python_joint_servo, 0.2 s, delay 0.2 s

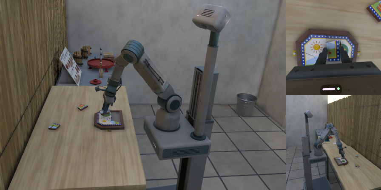R joints -13 35 -61 132 76 34 72, 404 -253 74, 25 -14 -96, 2 -99 15, 36. Torso joints 528. Base. Camera 607 1358 895, -25 -88 -40, -97 25 6
arm.servo_j([-0.228, 0.619, -1.058, 2.304, 1.327, 0.593, 1.260])
arm.gripper.move(0.036)
torso.move(0.528)
base.move(0.000, 0.000, 0.000)

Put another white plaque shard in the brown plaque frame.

arm.servo_j([0.158, 0.651, -0.993, 2.310, 1.424, 0.803, 0.974])
arm.gripper.move(0.023)
